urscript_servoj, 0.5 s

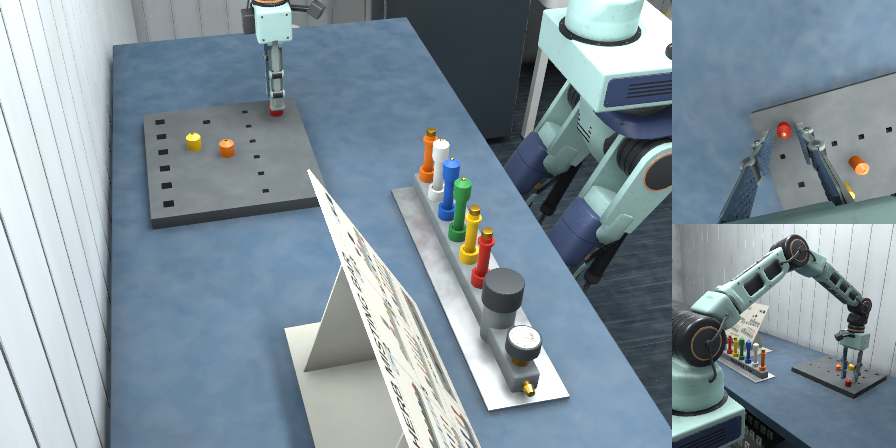R joints -8 51 -20 72 18 59 -15, 643 -39 67, 0 0 -100, -1 100 0, 40. Torso joints 373. Base. Camera 794 1314 834, -15 -77 -62, -98 20 -1
servoj([-0.1325, 0.8986, -0.3420, 1.2559, 0.3101, 1.0348, -0.2577])
rq_move(181)
set_torso([0.373])
set_base([0.000, 0.000, 0.0000])

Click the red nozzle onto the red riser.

servoj([-0.1268, 0.9279, -0.3318, 1.2620, 0.3158, 0.9981, -0.2608])
